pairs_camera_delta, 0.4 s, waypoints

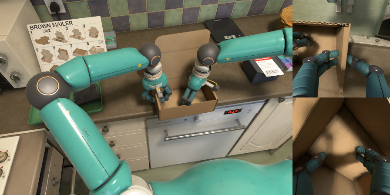R 188 -4 820, -6 58 81, -55 66 -51, 74, tips 0 -46 146, 12 44 147, -12 45 147. L 48 7 779, 16 58 80, -97 25 2, 14, tips 0 18 141, 12 -13 142, -12 -13 142. Base. Camera 1617, -5 -62 -79

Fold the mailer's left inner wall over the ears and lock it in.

R: position x=+1 y=+9 z=+11 rotation rx=+0.0 ry=+0.3 rz=-0.2 grip=+1 thumb thumb_x=+0 thumb_y=+4 thumb_z=+0 index index_x=+0 index_y=+9 index_z=+1 middle middle_x=+0 middle_y=+0 middle_z=+0 | L: position x=-2 y=+11 z=+13 rotation rx=-0.9 ry=-0.6 rz=+0.6 grip=-14 thumb thumb_x=+0 thumb_y=-17 thumb_z=-6 index index_x=+0 index_y=+6 index_z=-2 middle middle_x=+0 middle_y=+6 middle_z=-2 | base forward=+0 left=+0 turn_left=+0.0
